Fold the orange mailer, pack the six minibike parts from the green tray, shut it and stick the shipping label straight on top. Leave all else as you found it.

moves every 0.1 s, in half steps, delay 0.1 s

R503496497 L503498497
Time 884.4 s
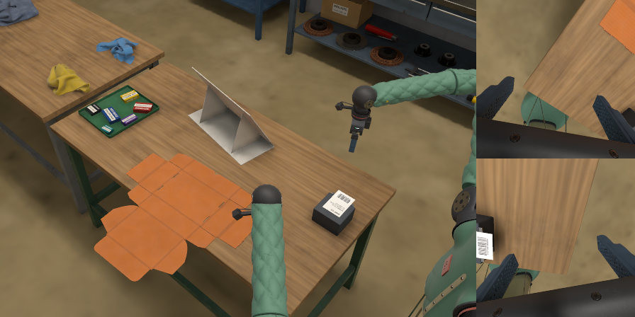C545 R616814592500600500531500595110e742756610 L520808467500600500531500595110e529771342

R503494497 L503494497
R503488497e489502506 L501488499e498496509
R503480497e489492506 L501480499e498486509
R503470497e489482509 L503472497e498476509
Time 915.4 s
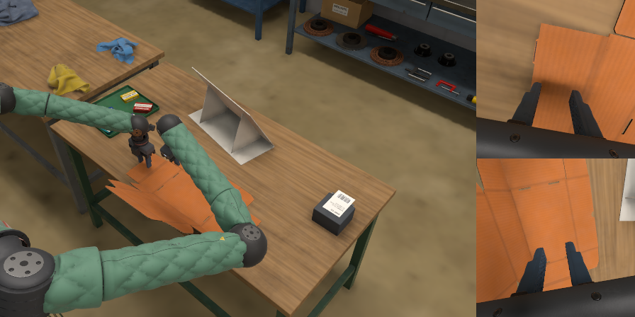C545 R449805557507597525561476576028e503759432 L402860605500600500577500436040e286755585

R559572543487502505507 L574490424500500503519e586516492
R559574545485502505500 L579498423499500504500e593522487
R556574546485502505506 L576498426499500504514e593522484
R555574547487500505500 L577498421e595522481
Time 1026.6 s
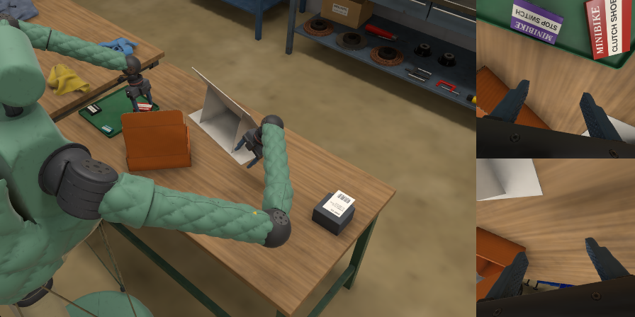C545 R506838592450586507555538425080e524781462 L394842678517598487559500581071e274730660

L481508556501462499500
L481508556501464499504
L480508558501464501500e511508502
L481508556501464501500e517502505
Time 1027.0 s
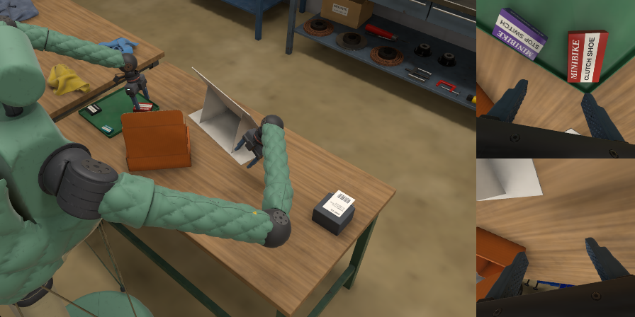C545 R506838592450586507555538425080e524781462 L391845690520598492535500594075e272732659

L483508552500464500500
L485506543501470499500
L491500522
L497496503501496501503
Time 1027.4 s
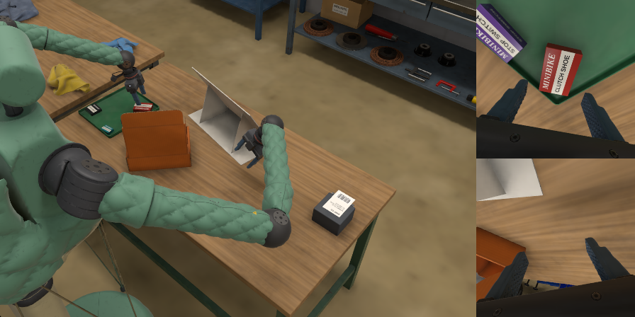C545 R506838592450586507555538425080e524781462 L387847701521598497512500599075e272732659

hold
hold
hold
hold
hold
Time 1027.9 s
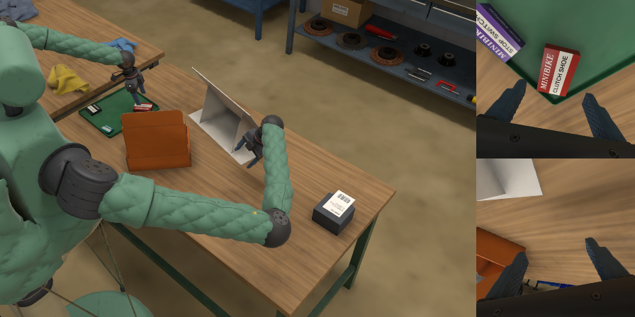C545 R506838592450586507555538425080e524781461 L387847701520598497512500599078e272732659

hold
L498496496
hold
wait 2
L501514496500500500496
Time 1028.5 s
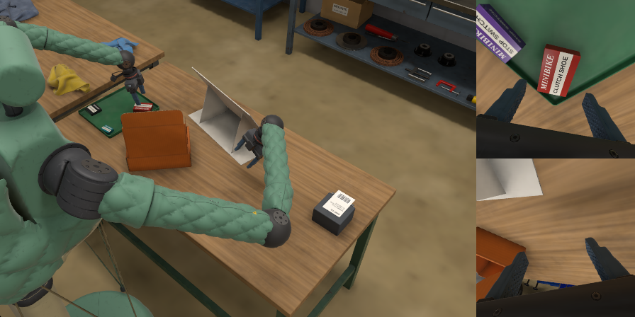C545 R506838592450586507555538425080e524781462 L387847701520598497512500599078e272732659

L501536496501500499495
L500554497
L500556500
L501546499e537528507
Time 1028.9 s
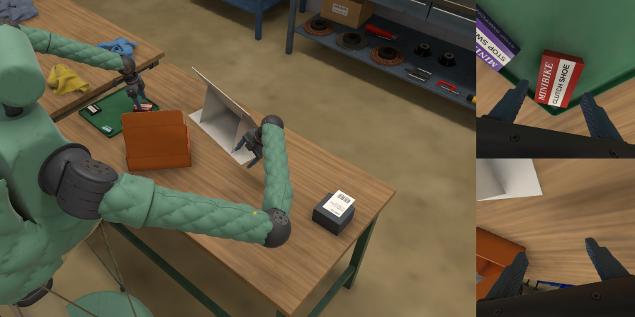C545 R506838592450586507555538425080e524781462 L387854701521598498512500599073e274735659

L501530496e534518507
L500514497
hold
hold
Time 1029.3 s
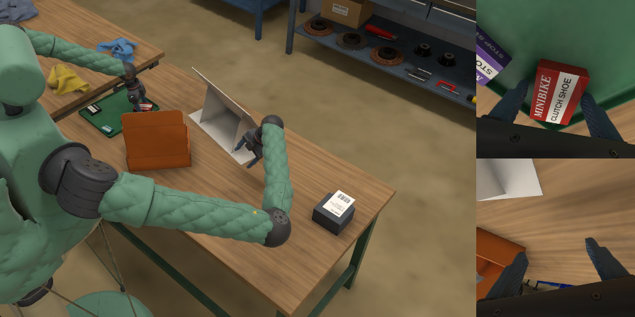C545 R506838592450586507555538425080e524781462 L387862701521598498512500599073e277738660

L500494497500500500473
hold
hold
hold
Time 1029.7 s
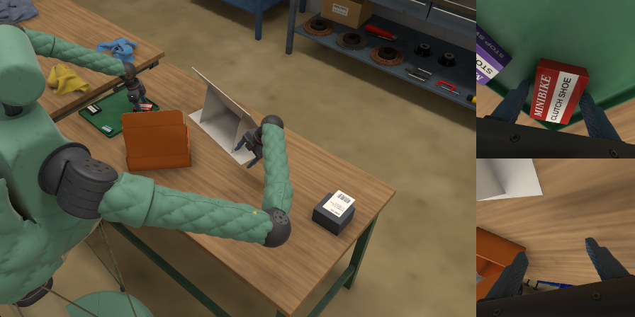C545 R506838592450586507555538425080e524781462 L387862701521598498512500599058e277738660

hold
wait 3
L500466497
L500438494500502500500
L499426483500508500500
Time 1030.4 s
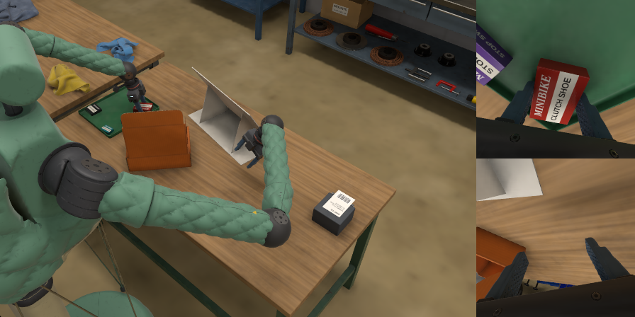C545 R506838592450586507555538425080e524781462 L387860701521598498512500599055e276738659

L498440466499518501500e499482501
L502454453500526500500e503482503
L502466445500534500500e501490501
L501474439500538500500
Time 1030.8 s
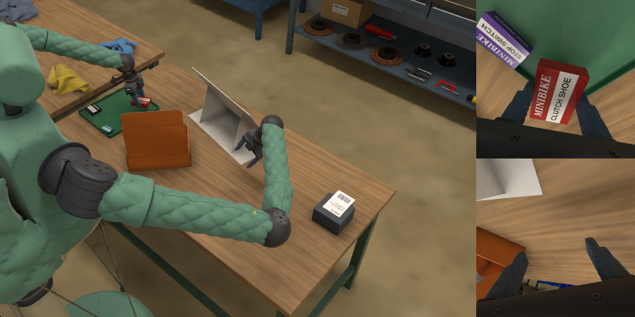C545 R506838592450586507555538425080e524781461 L387848695520598495523500597055e271732658

L503476438499538501500
L501476436499538501500
L500476435500536500500
L501478436500536500500
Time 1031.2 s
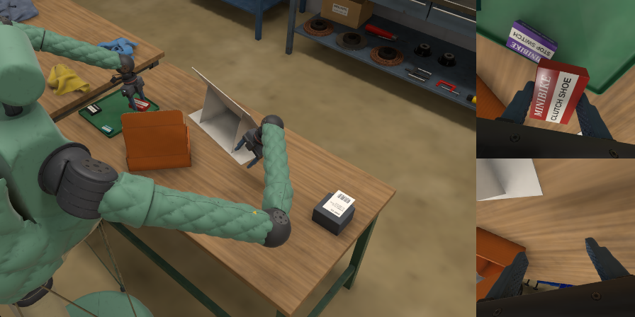C545 R506838592450586507555538425080e524781462 L388843683518598490549500587055e269731658

L503478435500538500500
L501480436500538500500e514498505
L501482436500538500500e516492506
L501482436499538501500
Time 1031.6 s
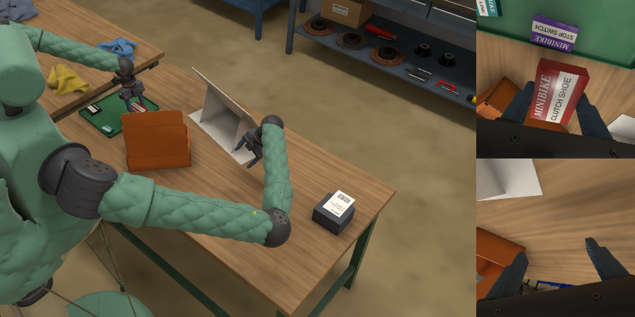C545 R506838592450586507555538425080e524781462 L388840671515598486568500573055e267730657

L501482436499538501500
L501482436500536500500
L500486438499536499500
L501486436500538500500
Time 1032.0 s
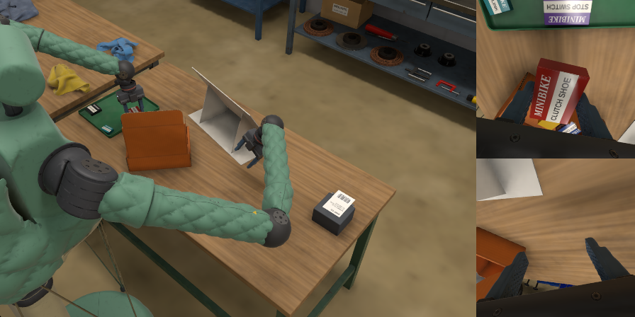C545 R506838592450586507555538425080e524781462 L388837657510598482587500549055e268729657

L501486439500538500500
L504488439500538500500e533496511
L509492440499536501500
L524498432500524500500
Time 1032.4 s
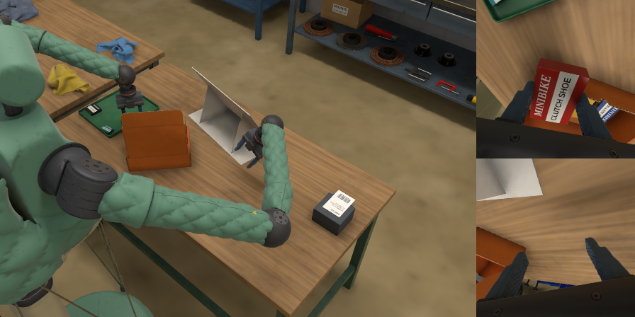C545 R506838592450586507555538425080e524781462 L388835644505598480597500523055e270728658

L538508423500512500500
L543512429500506500500e575512519
L540512444
L524506468
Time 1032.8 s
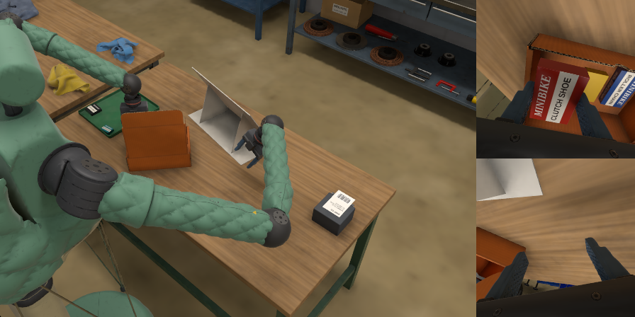C545 R506838592450586507555538425080e524781462 L395837630502598480599500510055e281730661

hold
L498496496
hold
hold
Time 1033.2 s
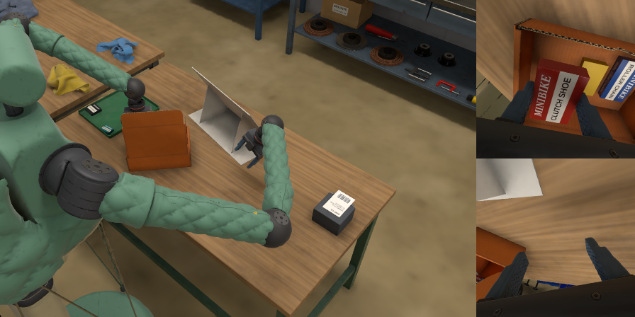C545 R506838592450586507555538425080e524781462 L398838626502598479599500510055e285730662

hold
hold
L500498500
hold
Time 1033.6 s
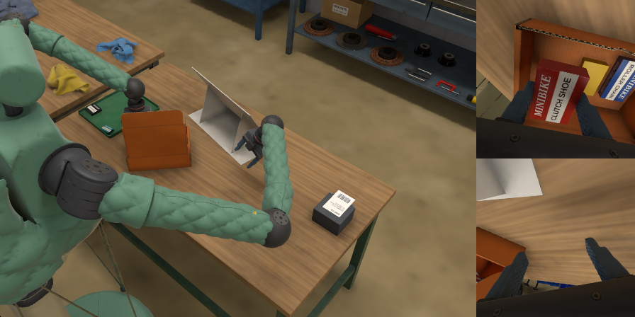C545 R506838592450586507555538425080e524781462 L398838626502598479599500510055e285730662

hold
hold
L500518494
L501544493
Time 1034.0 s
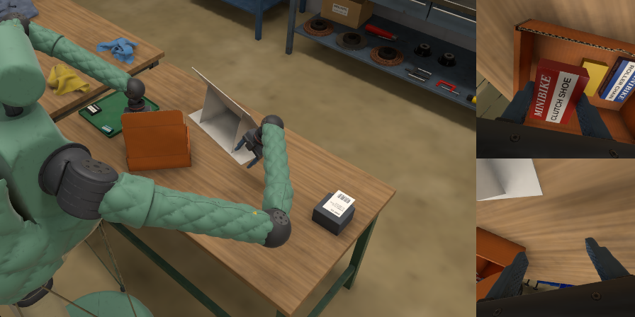C545 R506838592450586507555538425080e524781462 L398839626502598479599500510055e285730662

L501564490
L501572490e538538502
L501570490e538536502
L500560492e534532501
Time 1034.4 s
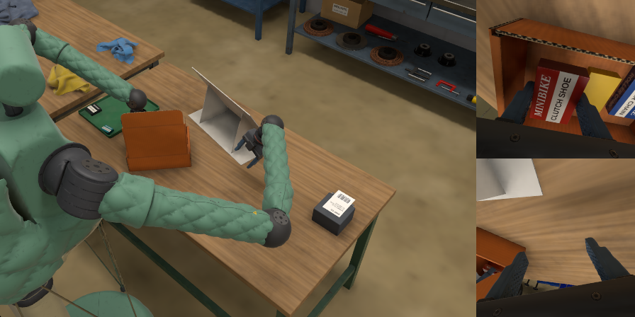C545 R506838592450586507555538425080e524781462 L399851625502598479599500510055e289737662

L498544493
L498528496
hold
L500500497
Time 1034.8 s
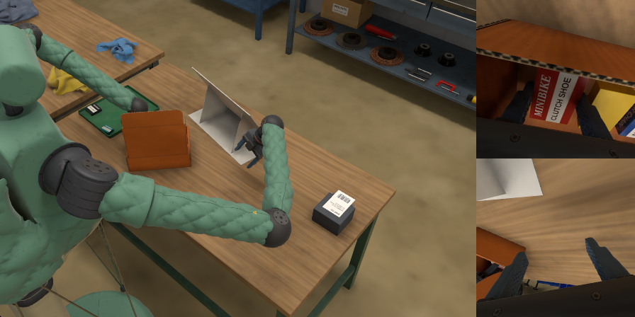C545 R506838592450586507555538425080e524781462 L399862624502598479599500510055e293742662

hold
hold
L499498499500500500510
L499498499500500500507
hold
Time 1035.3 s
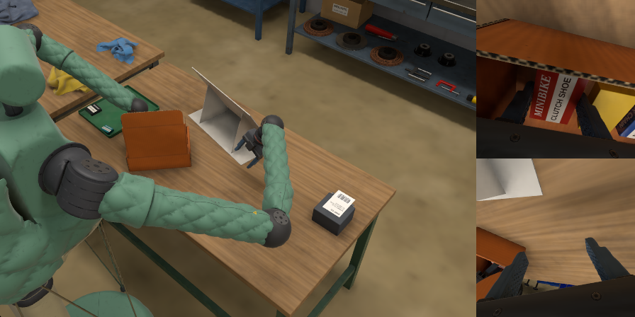C545 R506838592450586507555538425080e524781462 L399862624502598479599500510055e293742662

hold
L500492497
L500466500
L499438504
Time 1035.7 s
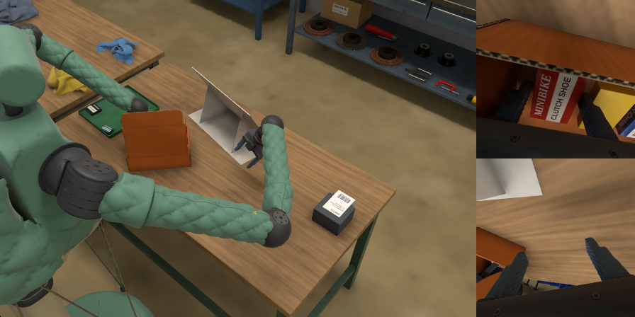C545 R506838592450586507555538425080e524781462 L399862624502598479599500510065e293742662

L499412507e489458503
L498400509
L487410520
L470428535
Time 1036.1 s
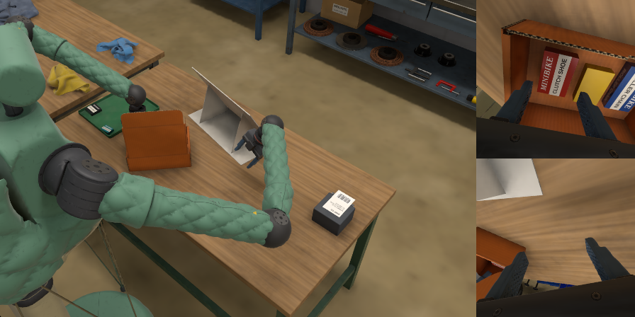C545 R506838592450586507555538425080e524781462 L398843626503598480599500510062e287734662

L452454556
L437474569499498501503e438484484
L428492573499488501500e438488482
L426500576501480501503e434496478
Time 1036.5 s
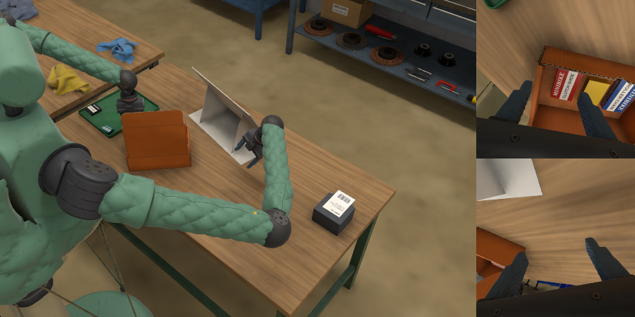C545 R506838592450586507555538425080e524781462 L388835639502598479599500512065e273729659

L424508571501476501500e438504476
L424512571500476500500e441500476
L425514570500476500500
L427510571501478501504
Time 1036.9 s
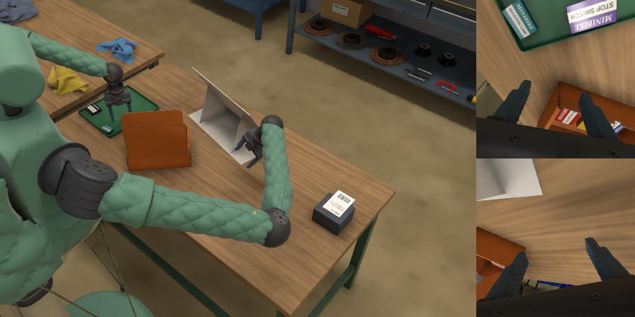C545 R506838592450586507555538425080e524781462 L372837655506598479596500529066e257728653

L425512570501478501500
L425512573500476500500
L424512571500476500500
L425512570501478501504e475498486
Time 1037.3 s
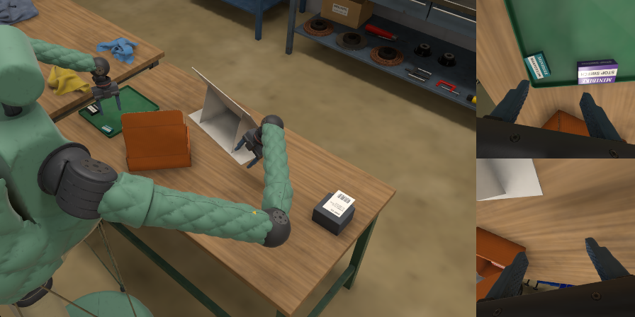C545 R506838592450586507555538425080e524781462 L356841670509598480590501544070e244728647

L425512570503478500500e483494489
L428510570501476499500e487500491
L423512573500476500500
L425512570501478501504
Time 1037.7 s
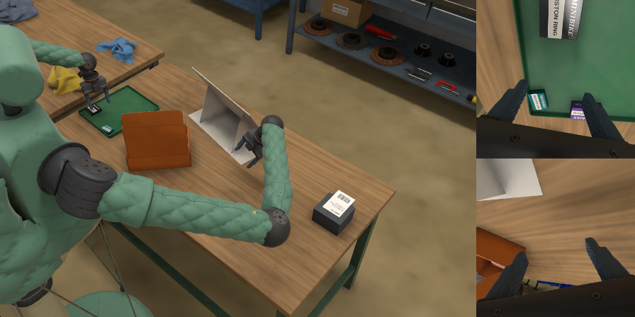C545 R506838592450586507555538425080e524781462 L342844684512598482582500557074e237728642

L438510560501480501500
L450506546501484501500
L473500524501492501500
L489496509
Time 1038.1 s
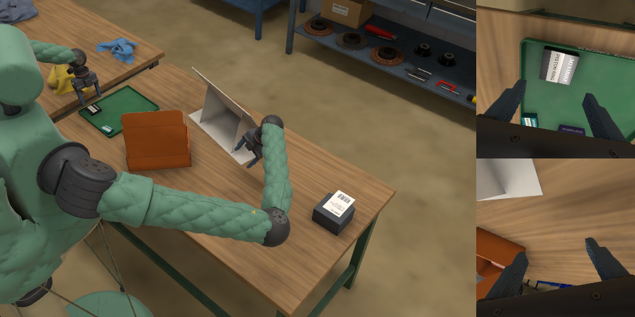C545 R506838592450586507555538425080e524781462 L328847698514598485572501569078e233728639

hold
hold
hold
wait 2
L501496496
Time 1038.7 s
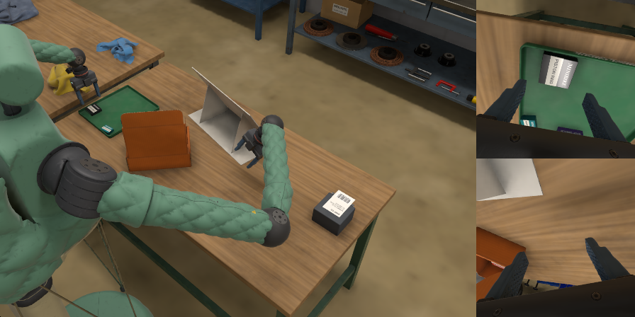C545 R506838592450586507555538425080e524781462 L327847699514598485572501569078e233728639

hold
hold
hold
L500514497500500500496
L499536499500500500494
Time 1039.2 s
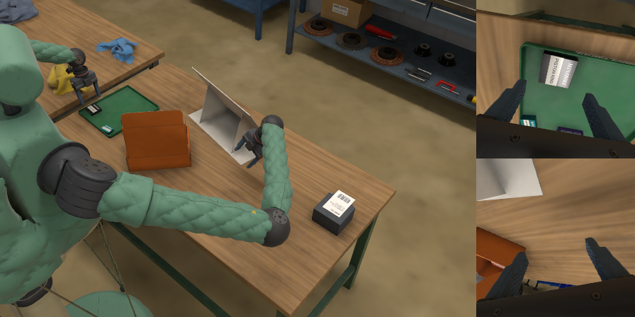C545 R506838592450586507555538425080e524781462 L327847698514598485572501569078e233728639

L499554499
L499560499e542518528
L500548497e539514525
L500530497
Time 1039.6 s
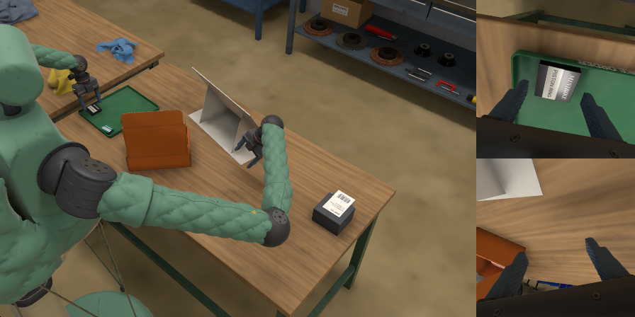C545 R506838592450586507555538425080e524781462 L327856698514598484572501569072e237731642

L497514494
hold
hold
L501494499501500499473
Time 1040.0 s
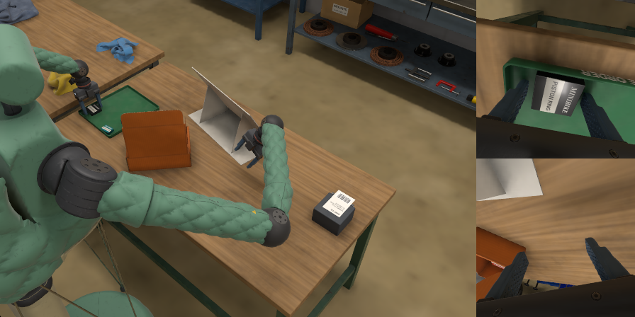C545 R506838592450586507555538425080e524781462 L327862698514598485572501569072e239732643

L501496499
hold
hold
hold
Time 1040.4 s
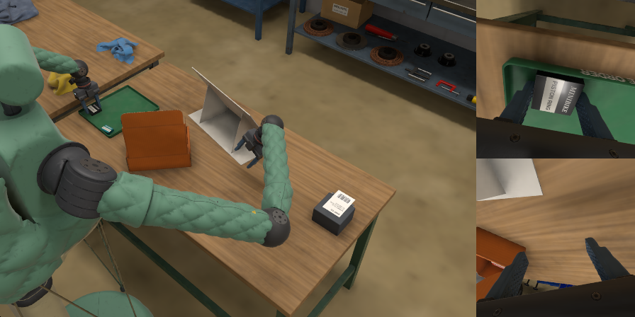C545 R506838592450586507555538425080e524781462 L327862698514598485572500569057e239732643

hold
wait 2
L500466497
L505438494
L525428482500504500500
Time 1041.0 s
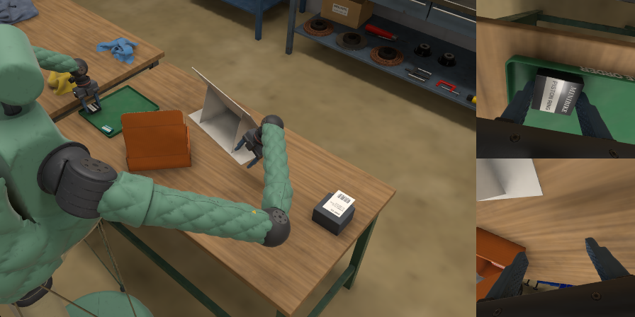C545 R506838592450586506555538425080e524781462 L327858698514598485572500569056e238731642

L551440468499510501500
L573458456499514501500
L585474448500516500500e553500534
L592482443500518500500e558500537
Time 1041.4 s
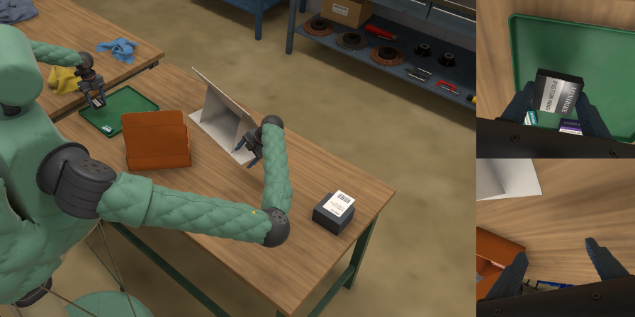C545 R506838592450586507555538425080e524781462 L339847691513598484577500564056e237729642

L594480445500518500500e563498538
L594480442500518500500e570504539
L591478442499518499500e571504538
L591482442499520499500e574502538
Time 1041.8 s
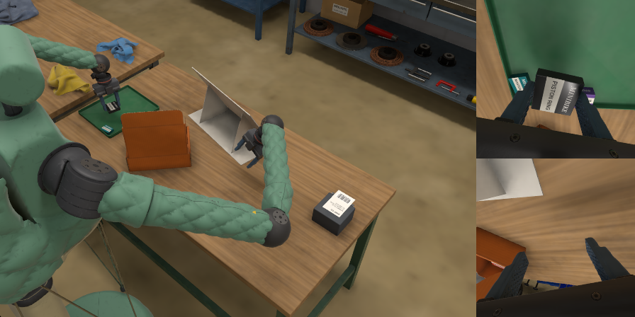C545 R506838592450586507555538425080e524781462 L358844680510598482585501553056e247728648

L592482443500518500500e580506537
L592482443500518500500e585502537
L591482445500518500500
L594480445501518499500
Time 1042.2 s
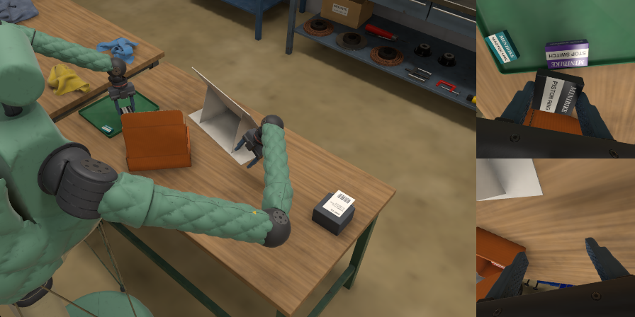C545 R506838592450586507555538425080e524781462 L378841668508598481591501541056e261728655

L591480445500518500500
L589482444500518500500e596502528
L591482442500518500500e603500526
L594480442501518499500e609500523
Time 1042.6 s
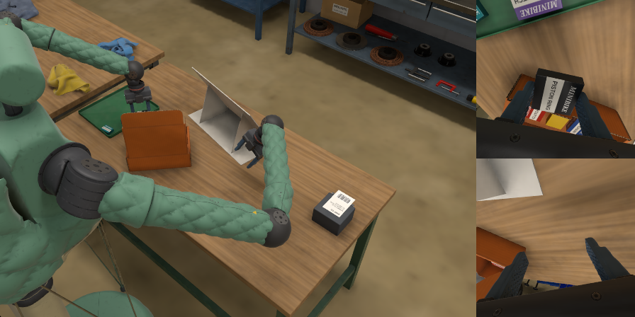C545 R506838592450586507555538425080e524781462 L395839659506598480595501530056e277729661

L591482445500518500500e607506519
L589482444499518499500e605506515
L586488441499516499500e607508511
L585494434501512499500
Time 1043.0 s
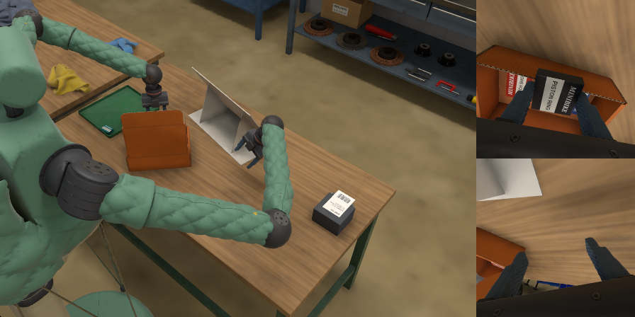C545 R506838592449586506555538425080e524782462 L416835646503598479599500516056e297728664

L579506428501508499500
L562512435
L544514446
L521508471
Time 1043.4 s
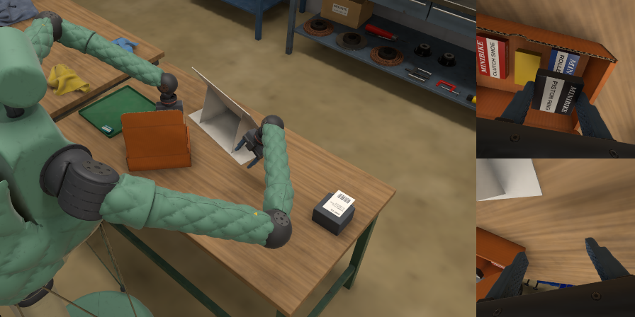C545 R506838592449586507555538425080e524782461 L432837632502598479599500511056e315730665

hold
hold
hold
hold
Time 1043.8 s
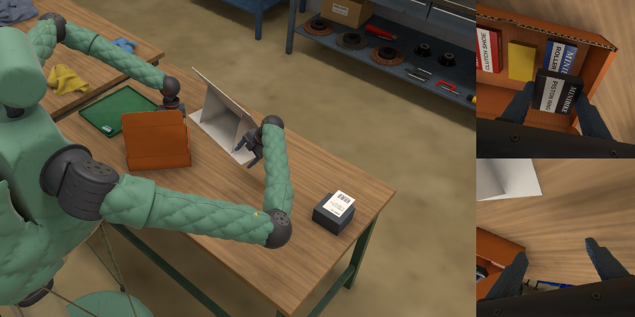C545 R506838592449586507555538425080e524782461 L434838630503598479599500511056e319732665

hold
hold
L497498500
hold
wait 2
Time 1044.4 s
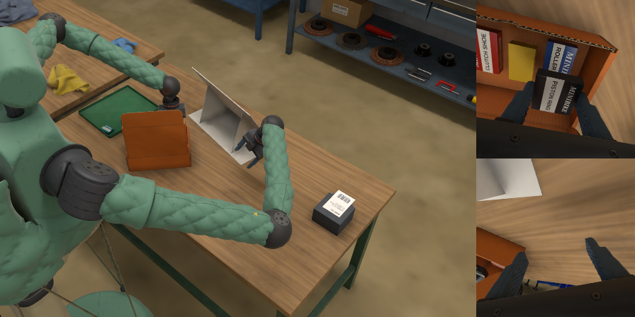C545 R506838592449586507555538425080e524782461 L434838630502598479599500511056e319732665

L500526494
L500556492
L499576489e536550493
L501578490e536544493
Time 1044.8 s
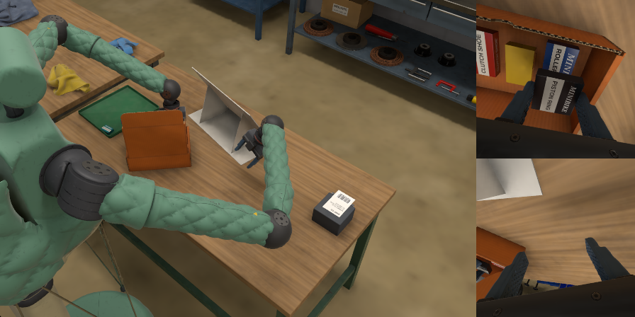C545 R506838592450586507555538425080e524782461 L434844629502598479599500511056e320735665

L500562492e531538493
L500536494
L497514497
hold
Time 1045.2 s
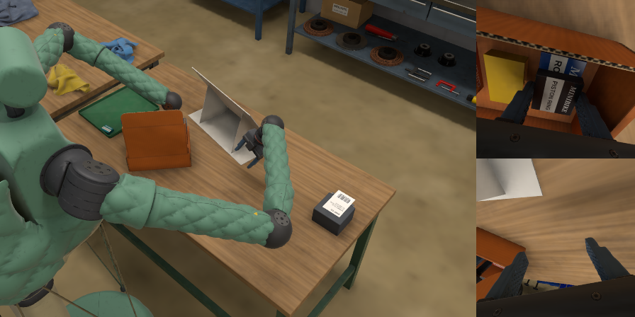C545 R506838592449586507555538425080e524782461 L434857628502598479599500511056e324742664

hold
hold
L499498499
hold
hold
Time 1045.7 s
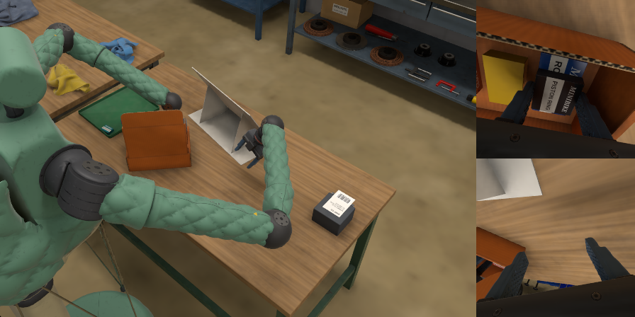C545 R506838592449586507555538425080e524782462 L434857628502598479599500511056e324742664

hold
L499496499
hold
hold
hold
L499496499500500500510
L499498499500500500507
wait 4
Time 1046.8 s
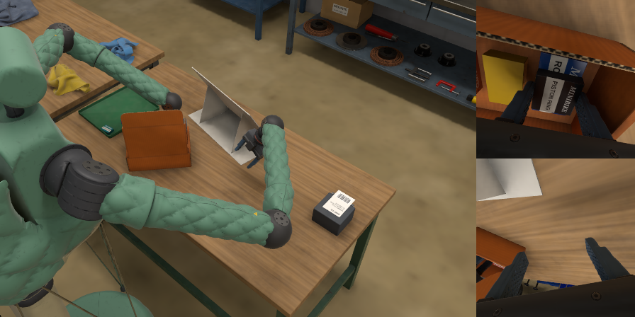C545 R506838592449586507555538425080e524782461 L434857628502598479599500511056e324742664

hold
L497478500
L496450504
L496422510
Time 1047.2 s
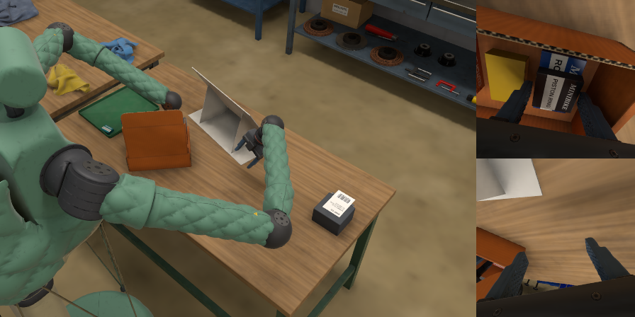C545 R506838592449586507555538425080e524782461 L434855628502598479599500511063e323741664

L492406515e487458505
L476416529e473456505
L456440552499500501503
L434470567499494501500
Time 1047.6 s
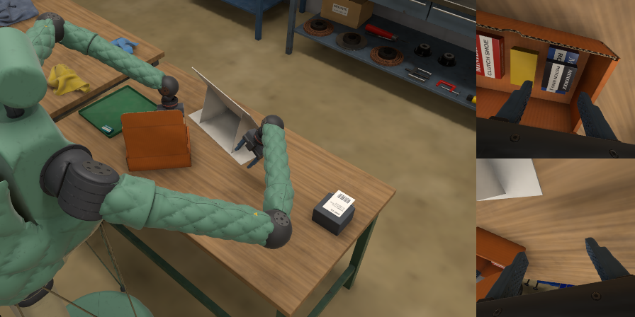C545 R506838592449586507555538425080e524782461 L431838633503598480599500511063e317732665

L421484574500486500506
L413504569500476500500e419502494
L410514566500470500505e419502491
L411518562501466501500e429506489
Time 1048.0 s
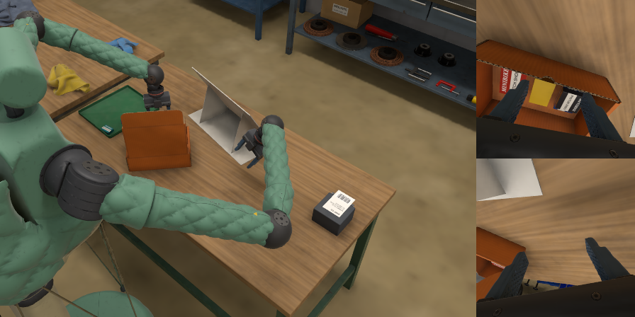C545 R506838592449586507555538425080e524782461 L414836648505598479597500523077e298730664

L411520559501466501506e429512486
L414518559500466500500e428512483
L412520561500466500505e437508483
L411520562500466500500
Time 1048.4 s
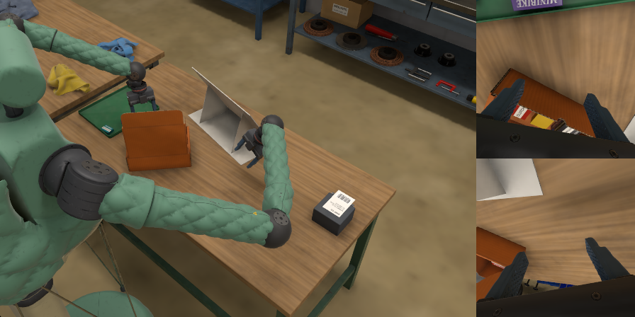C545 R506838592450586507555538425080e524782461 L398840660509598481590500544083e279730661

L412518561501466501504
L418518555501470501500
L434514546500474500500
L456508530500482500500e484502494
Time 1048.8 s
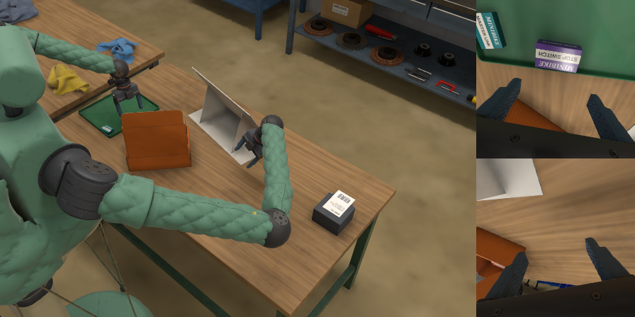C545 R506838592450586507555538425080e524782462 L378846674513598484575500566092e263731656

L481502512
hold
hold
hold
